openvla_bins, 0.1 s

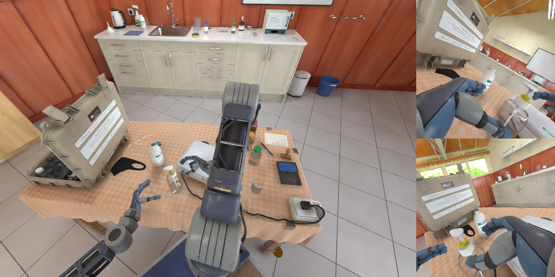R -112 137 781, -89 45 11, -26 -69 67, 55, tips 13 6 105, 20 73 105, 5 73 105, -8 34 55. L -246 227 757, 74 -35 58, 66 54 -51, 81, tips 13 10 103, 18 -89 104, 3 -89 105, -11 -90 102. Camera 830, 0 -70 -72

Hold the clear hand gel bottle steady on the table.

128 128 128 128 128 128 175 128 128 128 128 128 128 128 128 128 128 128 128 133 129 135 132 129 125 255 128 128 128 128 128 128 128 128 128 128 128 128
